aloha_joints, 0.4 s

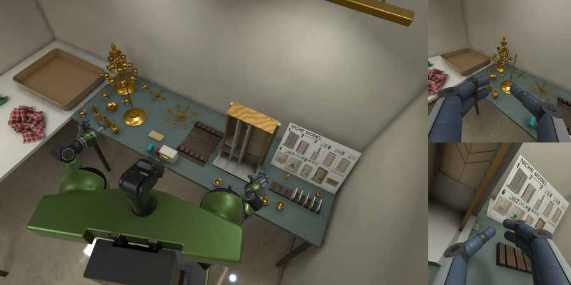R joints 35 -13 111 38 -59 16, 525 -450 911, 83 -50 -25, -25 -73 64, 12, tips 0 -15 145, 12 14 147, -12 14 147. L joints 49 11 141 70 -97 76, 501 436 1221, 91 25 -35, 26 -97 0, 34, tips 0 26 145, 12 -25 147, -12 -25 146. Torso joints 633. Base. Camera -217 -183 2276, 56 2 -83, 14 -99 6
[0.853, 0.192, 2.464, 1.223, -1.694, 1.326, 0.27, 0.000, 0.026, 0.145, 0.012, -0.025, 0.147, -0.012, -0.025, 0.146, 0.615, -0.231, 1.941, 0.667, -1.034, 0.281, 0.10, 0.000, -0.015, 0.145, 0.012, 0.014, 0.147, -0.012, 0.014, 0.147, 0.633, 0.000, 0.000, 0.000]

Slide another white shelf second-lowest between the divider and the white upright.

[0.853, 0.192, 2.465, 1.222, -1.694, 1.326, 0.27, 0.000, 0.026, 0.145, 0.012, -0.025, 0.147, -0.012, -0.025, 0.146, 1.062, -0.087, 1.678, 1.175, -1.377, 0.075, 0.10, 0.000, -0.015, 0.145, 0.012, 0.014, 0.146, -0.012, 0.014, 0.147, 0.633, 0.000, 0.000, 0.000]
